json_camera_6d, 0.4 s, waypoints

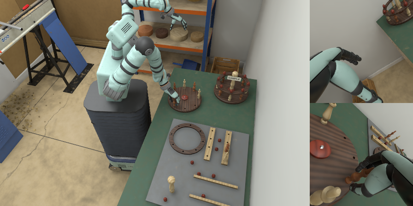R 119 -6 1432, 8 66 75, 73 48 -50, 25, tips 12 21 104, 20 59 105, 6 58 105. L 160 -515 1594, 8 66 75, -99 -2 13, 81, tips 13 10 103, 18 -89 104, 3 -90 105. Base. Camera 2014, -8 -66 -75
{"right": {"position": [0.119, -0.006, 1.432], "rotation": [0.684, -0.581, 0.442, 0.725, 0.476, -0.498], "gripper": 0.025, "thumb": [0.012, 0.021, 0.104], "index": [0.020, 0.059, 0.105], "middle": [0.006, 0.058, 0.105]}, "left": {"position": [0.160, -0.515, 1.594], "rotation": [-0.103, 0.752, -0.651, -0.992, -0.025, 0.127], "gripper": 0.081, "thumb": [0.013, 0.010, 0.103], "index": [0.018, -0.089, 0.104], "middle": [0.003, -0.090, 0.105]}, "base": [0.000, 0.000, 0.000]}

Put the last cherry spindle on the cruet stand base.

{"right": {"position": [0.117, -0.026, 1.409], "rotation": [0.684, -0.581, 0.441, 0.725, 0.476, -0.497], "gripper": 0.026, "thumb": [0.012, 0.021, 0.104], "index": [0.020, 0.059, 0.105], "middle": [0.006, 0.059, 0.106]}, "left": {"position": [0.160, -0.515, 1.594], "rotation": [-0.103, 0.752, -0.651, -0.992, -0.025, 0.127], "gripper": 0.081, "thumb": [0.013, 0.010, 0.103], "index": [0.018, -0.089, 0.104], "middle": [0.003, -0.090, 0.105]}, "base": [0.000, 0.000, 0.000]}
